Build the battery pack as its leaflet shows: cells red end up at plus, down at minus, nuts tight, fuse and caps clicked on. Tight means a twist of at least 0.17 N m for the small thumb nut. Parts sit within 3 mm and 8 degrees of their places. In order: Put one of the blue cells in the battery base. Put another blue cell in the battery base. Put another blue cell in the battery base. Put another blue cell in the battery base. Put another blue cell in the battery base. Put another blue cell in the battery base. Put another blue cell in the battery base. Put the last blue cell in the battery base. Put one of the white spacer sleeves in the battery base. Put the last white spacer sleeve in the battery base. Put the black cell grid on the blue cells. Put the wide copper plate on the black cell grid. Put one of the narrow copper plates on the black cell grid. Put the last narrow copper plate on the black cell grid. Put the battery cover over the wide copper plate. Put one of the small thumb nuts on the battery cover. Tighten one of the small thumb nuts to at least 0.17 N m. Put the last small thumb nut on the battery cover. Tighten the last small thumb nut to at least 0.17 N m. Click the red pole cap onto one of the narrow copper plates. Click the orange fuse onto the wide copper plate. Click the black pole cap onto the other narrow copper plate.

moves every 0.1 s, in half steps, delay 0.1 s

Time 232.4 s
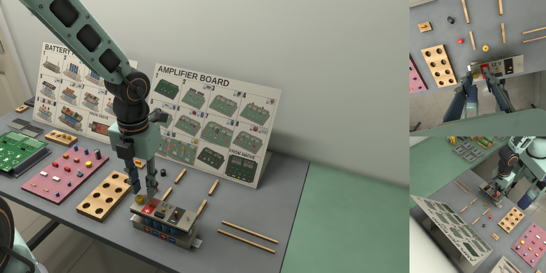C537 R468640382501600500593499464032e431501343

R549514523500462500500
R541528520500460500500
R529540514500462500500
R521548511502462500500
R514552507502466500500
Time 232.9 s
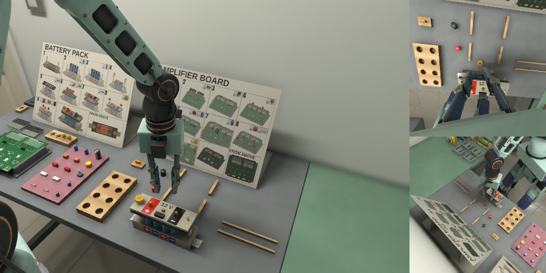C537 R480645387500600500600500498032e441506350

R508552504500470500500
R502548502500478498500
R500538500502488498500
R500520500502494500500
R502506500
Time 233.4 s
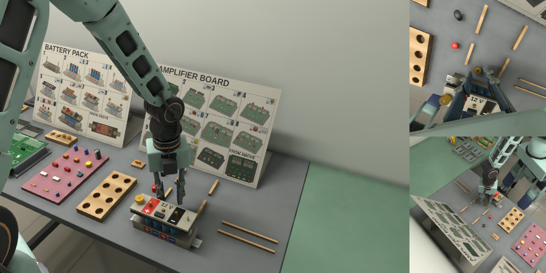C537 R482659389501600500598499522032e449514357

hold
hold
R498512500
R498524500
R500528502
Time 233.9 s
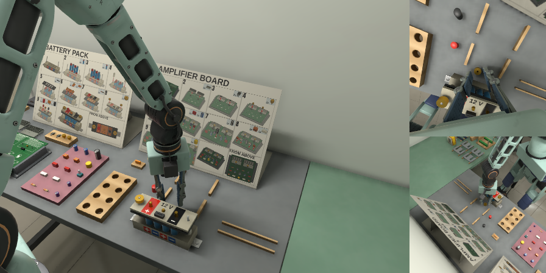C537 R482660389500600500597499523032e451515358

R502522502
R500512500
hold
hold
R500500500500500500478
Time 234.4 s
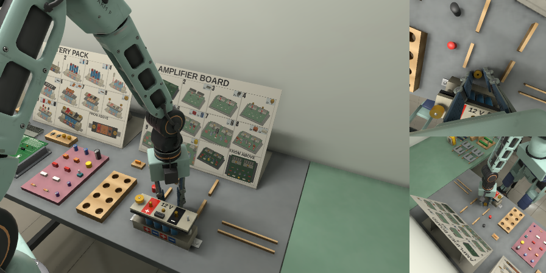C537 R482665389500600500597499523032e453518360

hold
hold
hold
hold
hold
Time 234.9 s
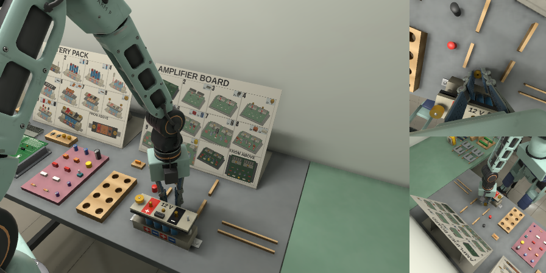C537 R482665389500600500597500523020e453518360

R500496500e492500500
R500478500500498500500e483486491
R500454498500494500500
R502430494500484500500
R505416490500472500500
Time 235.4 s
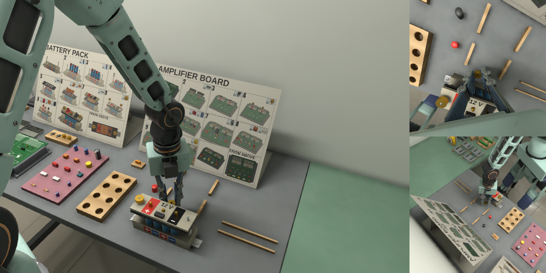C537 R482658389501600501596499526020e450514358

R511420483498466500500
R513432475498464500500
R518446467498464500500
R524458457500464500500
R529478444500464500500
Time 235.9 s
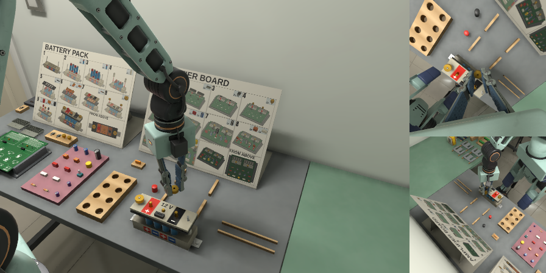C537 R486639382501600501583499556020e447502342

R533492438498466500500
R533502438498472500500
R529506446500478500500
R520512461500486500500e512502495
R511516477498492500500
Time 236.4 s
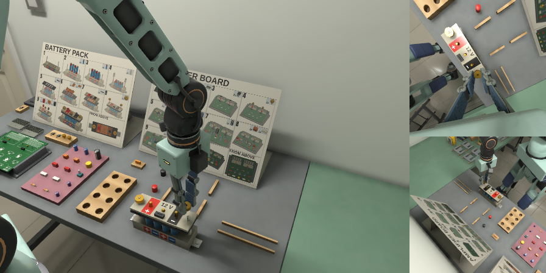C537 R494638366500600501565499576020e452499332

hold
hold
R500500500
hold
hold
hold
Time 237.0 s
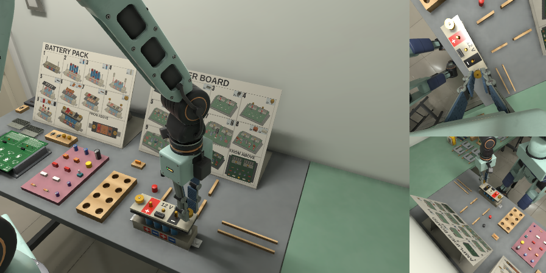C537 R495640365501600500563500577020e453500333

R498502502
R498506504
R496510504
R498510502
R500510500
R500512498
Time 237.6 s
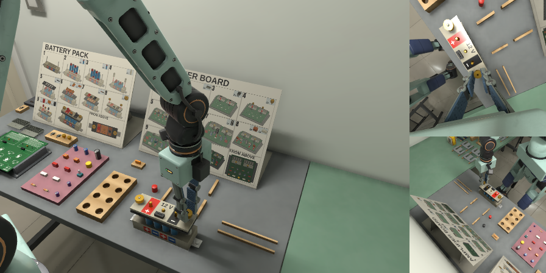C537 R494642365501600500563500577020e454500335

R500512500
R500510500
R500510500
R500508498
R500500500
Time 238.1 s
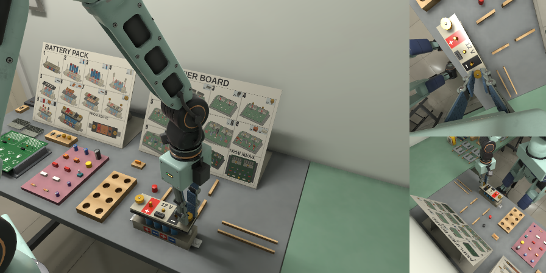C537 R494645365501600500564499577020e455502336

hold
hold
hold
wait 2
R500500498500548500500
R500500498500598500500
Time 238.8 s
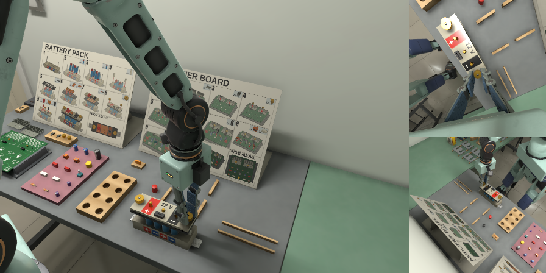C537 R494645365501600500567499575020e455502336

R498500498500616500500
R498500498498618500500
R498500498498616500500e472508530
R498500498498618500500
R498500498498618500500
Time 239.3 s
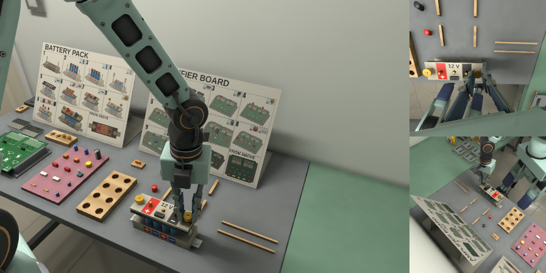C537 R494645366500600500597500475020e450503342

R498500498500616500500e470512532
R498500498500618500500
R498500498498616500500
R498500498498618500500
R498500498498618500500e466520534
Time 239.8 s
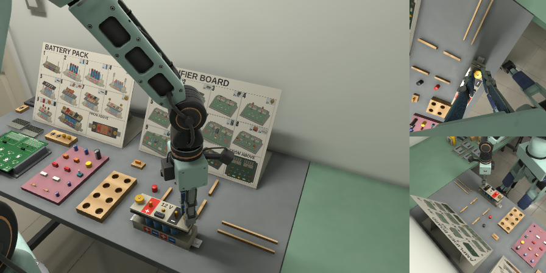C537 R494645366500600500522500402020e442506350

R498500498500618500500
R498498498500618500500e462526536
R498498498498618500500
R498498498498618500500
R498498498500616500500
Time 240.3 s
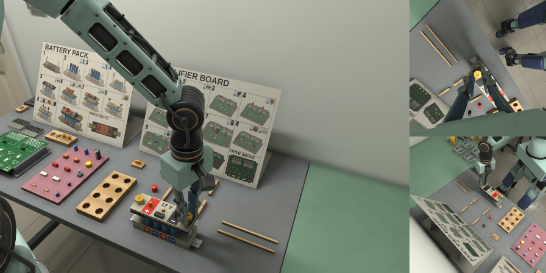C537 R494645365499600501422500438020e433513359

R498498500500616498500e462534534
R498498500498618498500
R498498500498610500500
R498498500500566500500
R498498500500522500500
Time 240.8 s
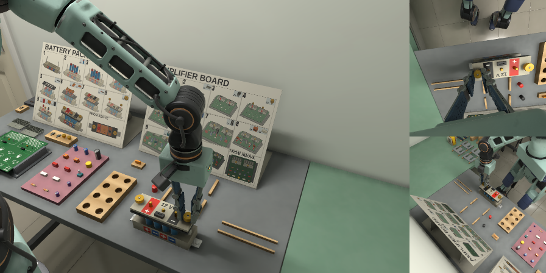C537 R494645365500600501406500535020e425521368

hold
hold
R498498500500500500510
R498498500500500500506
hold
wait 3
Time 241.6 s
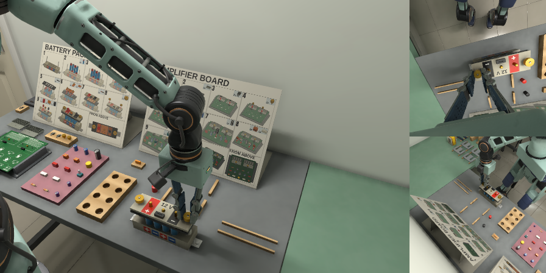C537 R494645366500600501408500539021e424522368

hold
hold
R500500500500496500500
R500490500500484500500
R500482500500466500500e497486486
R500486500500432500500
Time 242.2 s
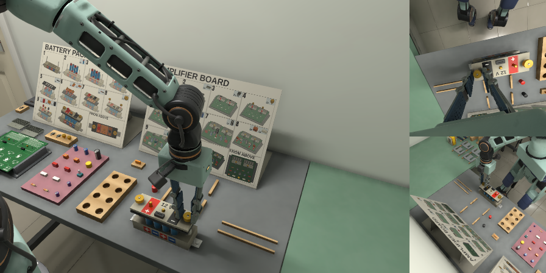C537 R494644366500600501406500534026e424521367

R502494500500402500500
R502500498500390500500
R500500498500388500500e530470468
R500500500500386500500
R500500502500386500500
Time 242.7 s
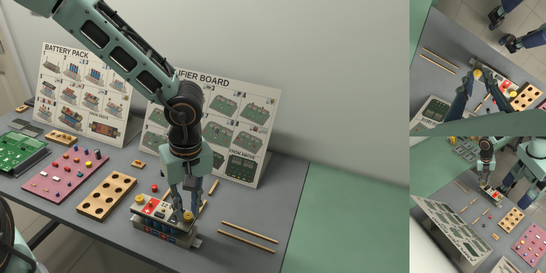C537 R494642365500600501413500451026e430513359

R500500500500388502500
R500498500500388502500
R500498500500386500500e526482472
R500500500500386500500
R500502500500388500500
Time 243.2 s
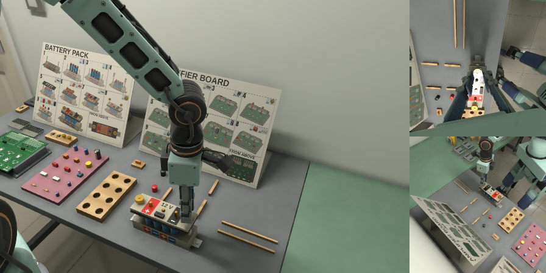C537 R494642365499600500503501400026e439506350

R502500500500388500500
R500500498500388500500
R500500500500388502500e523492477
R500500500500386502500
R500500500500388500500
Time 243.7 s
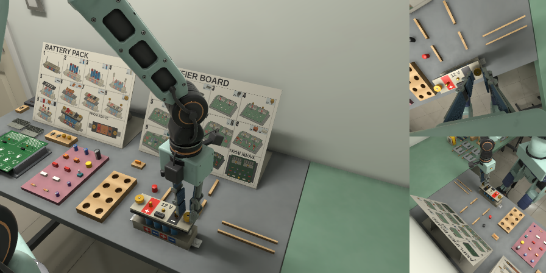C537 R494642365500600500589500454026e446503343

R500500498500386500500
R500500500500386500500
R500500500500386500500
R500500500500388500500e517496481
R500498500502388502500
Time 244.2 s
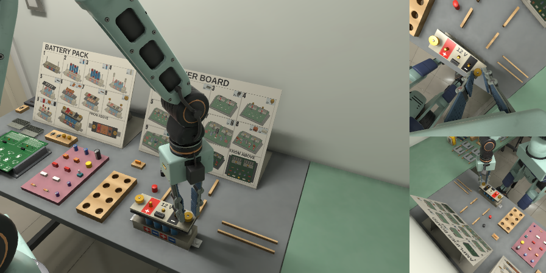C537 R494642365501600499582500557026e453501336

R500500500502388502500
R500500500500388500500
R500500500500390500500
R500506500502412500500e516500491
R500512500502436500500
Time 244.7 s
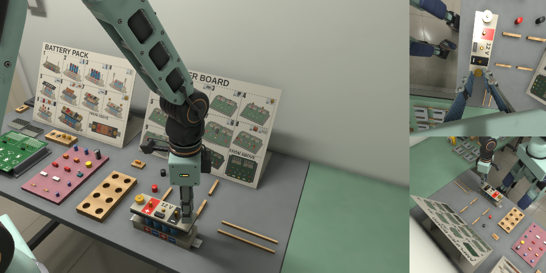C537 R494642365501600500491500600026e458500330

R498514500500466500500
R500510500500490500484
hold
R500502500
R500502500500500500500
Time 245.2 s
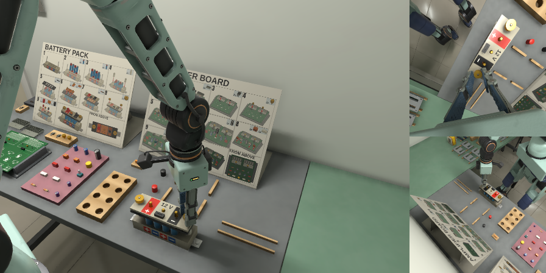C537 R494644365501600501462499593021e461501331

hold
hold
R500502500500508500500
R500502500500548500500
R500502500498590500500
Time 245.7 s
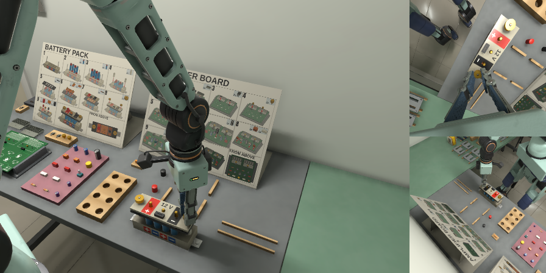C537 R494644365501600501464499593020e461501331

R500502498498608500500
R500502498500612500500
R500502498498614500500
R500502498498612500500e474506530
R500502498498614500500
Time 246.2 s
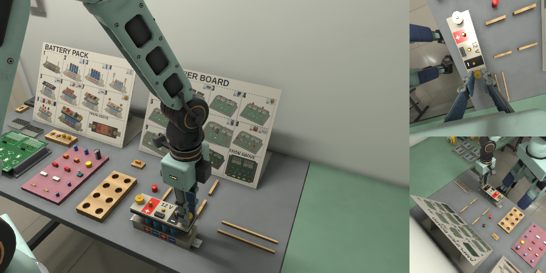C537 R494645366500600500555499583020e456502336

R500502496498612500500
R500502496498614500500
R500500496498612500500
R500500496498612500500e470512532
R498500496498612500500
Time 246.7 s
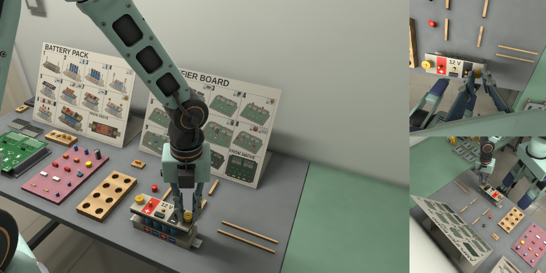C537 R494645366500600500600500492020e450503342

R498500496498614500500
R498500496498614500500
R498500496498612500500
R498500496498612500500e468518536
R498500498498610500500
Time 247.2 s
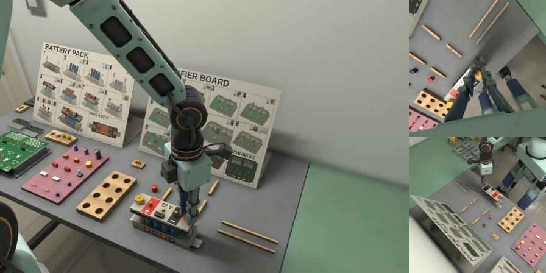C537 R495645366500600500542501409020e442506350

R496500498500612500500
R496500498500612500500e466526534
R496500498500612500500
R496500498498614500500
R498500500500612500500
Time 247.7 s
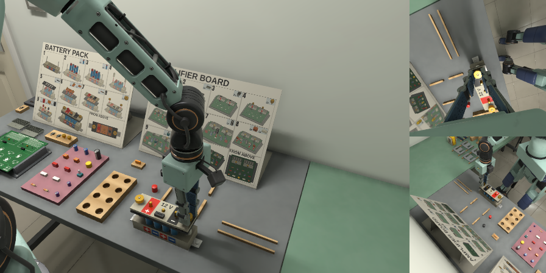C537 R494645365500600501442501419020e434512359

R498500500500610500500e466534534
R498500500500612500500
R498500500498612500500
R498500500500604500500e468538530
R498500500500566500500
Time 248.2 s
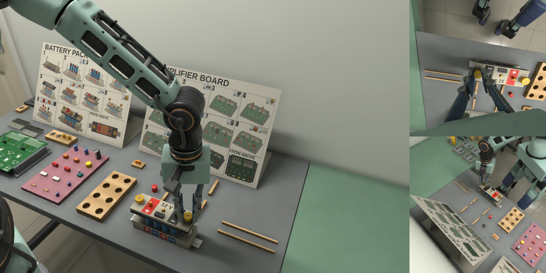C537 R494645365500600501401500511020e425521367

hold
hold
hold
R500500500498500500510
R500500500498500500506
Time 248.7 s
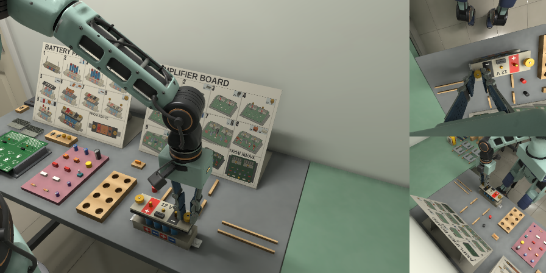C537 R494645365500600501408500539020e423524369

hold
hold
R500494500500492500500
R500484500500476500500
R500482500500450500500
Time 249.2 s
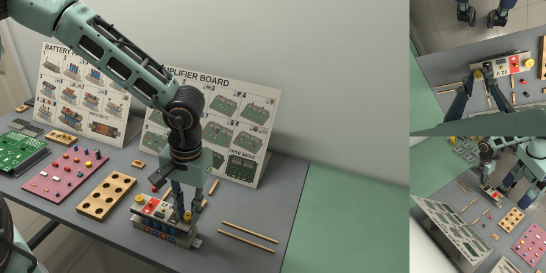C537 R494644365500600500407500537026e422524369

R500490500500416500500
R500498500500394500500
R500500500500386502500e532464468
R500500500500386502500
R500500500500386500500
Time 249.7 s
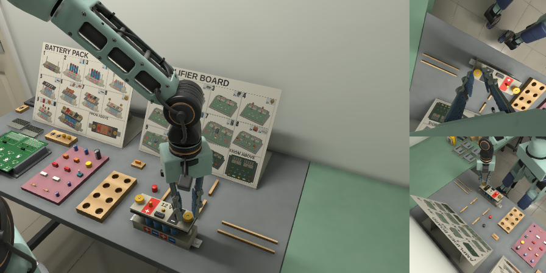C537 R494642365500600501408500460026e428515362

R500500500500388500500e530474466
R500500500500388502500
R500500500500388502500
R502500498500388500500e528480470
R500500498500388500500
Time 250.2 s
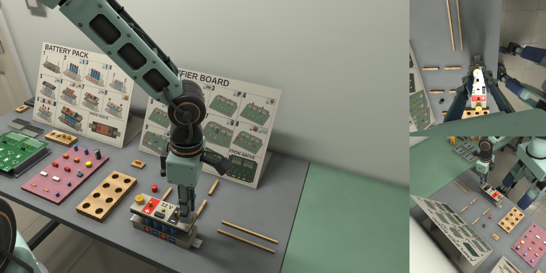C537 R494642365499600500492500400026e437508352

R498500500500386502500
R500500500500386502500e526486472
R500500500500386500500
R500500500500386500500
R500500500500386500500
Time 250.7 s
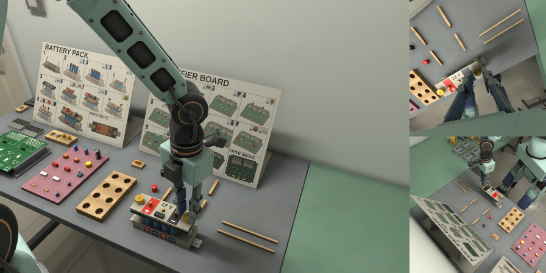C537 R494642365500600500583500445026e444503345

R502498500500386500500e521492477
R500500500500388502500
R500500500500388502500
R500500500502386500500
R500500500502386500500e519494479
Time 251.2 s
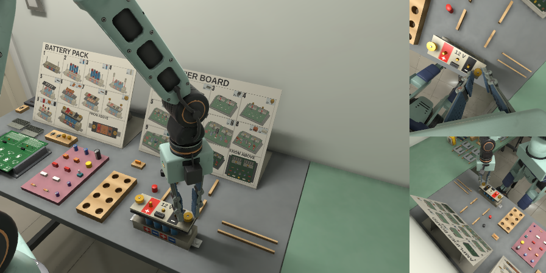C537 R495642365500600499589500546026e451501338

R500500500500386500500
R500500502500386500500
R500500500500386500500
R500502500500402502500
R500508500500426502500
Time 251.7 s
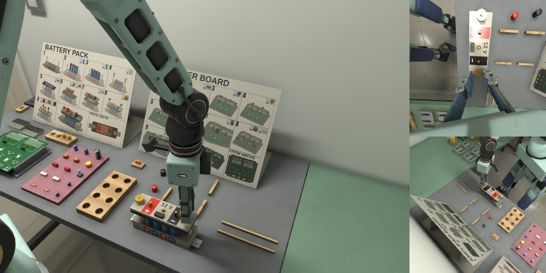C537 R495642365501600500500500600026e457500332

R500512500502452500500
R498514500502480500500e506506506
R500510500500496500484
hold
hold
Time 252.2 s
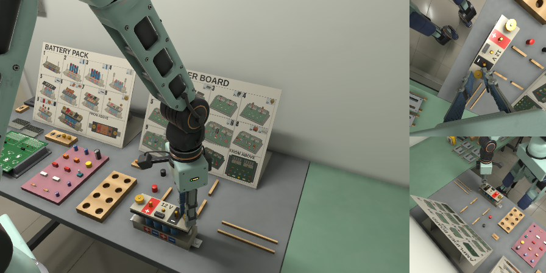C537 R494645365500600501462500593025e460501332

hold
hold
hold
R500500498500526500500
R500500498500570500500
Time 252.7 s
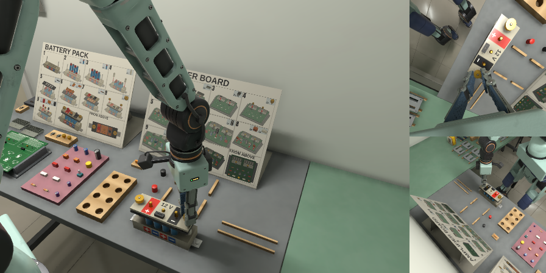C537 R495645365500600501462500593020e460501332

R500500498500602500500
R500500498498612500500
R500500498498612500500
R500500498498614500500e472504528
R500500498498612500500
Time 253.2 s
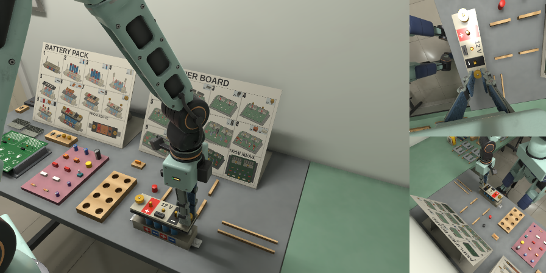C537 R495645365500600501547499588020e456502336

R500498498498612500500
R500498498498612500500
R500498498498612500500e470508532
R500498498498612500500
R498498498498610500500
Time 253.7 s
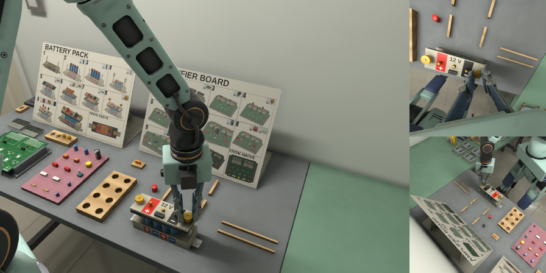C537 R494645366500600500600500502020e449504343

R498498498498614500500
R498498498498612500500
R498498498498610500500e468516532
R498498498498612500500
R498498498500612500500
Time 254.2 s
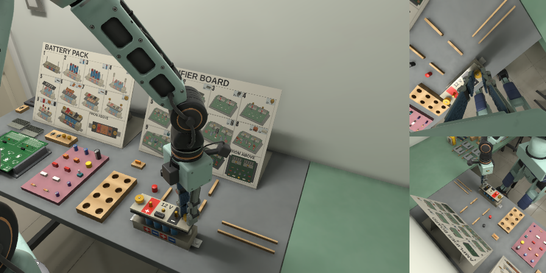C537 R494645366499600500551501414020e442507350

R498498498500610500500e466522532
R498498498498612500500
R498498498498610500500
R498498498498612500500
R498498498500610500500e464530534
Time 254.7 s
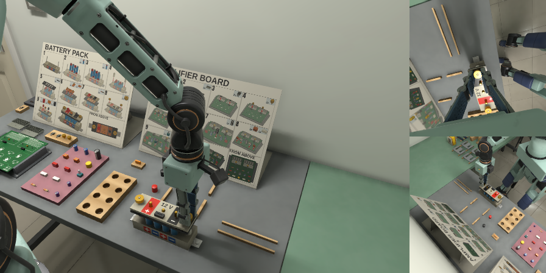C537 R494645366499600501450500413020e434513359

R498498498500610498500
R498498500498612498500
R498498500498614500500
R498498500500614500500e468538530
R498498500500586500500
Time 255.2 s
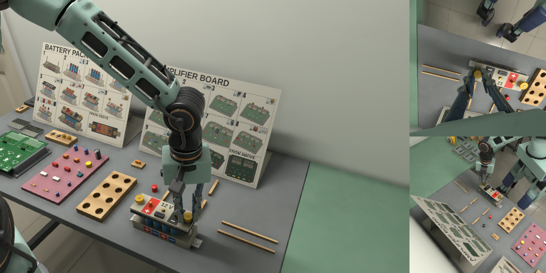C537 R494645365500600501400500500020e425521367

R498498500500542500500
hold
hold
R498498500500498500510
R498498500498498500506
